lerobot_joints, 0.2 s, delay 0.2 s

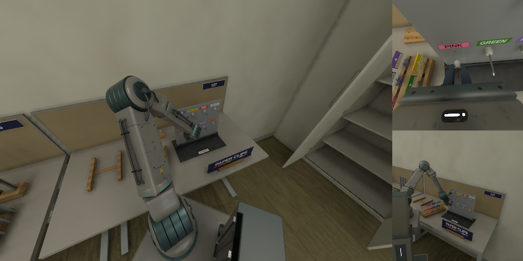R joints 37 39 -49 129 114 49 -129, 242 -478 163, 47 -46 -75, -71 -71 -1, 14. Torso joints 610. Base. Head -69 43. Camera -47 72 787, 26 -69 -68, -94 -35 0
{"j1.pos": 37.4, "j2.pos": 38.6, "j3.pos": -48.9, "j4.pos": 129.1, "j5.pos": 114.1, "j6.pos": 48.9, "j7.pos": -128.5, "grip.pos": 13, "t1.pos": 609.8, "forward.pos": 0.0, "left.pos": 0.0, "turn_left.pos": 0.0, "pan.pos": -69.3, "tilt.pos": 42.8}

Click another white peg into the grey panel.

{"j1.pos": 36.8, "j2.pos": 38.3, "j3.pos": -48.7, "j4.pos": 128.1, "j5.pos": 113.3, "j6.pos": 47.8, "j7.pos": -126.8, "grip.pos": 5, "t1.pos": 609.8, "forward.pos": 0.0, "left.pos": 0.0, "turn_left.pos": 0.0, "pan.pos": -69.2, "tilt.pos": 42.8}
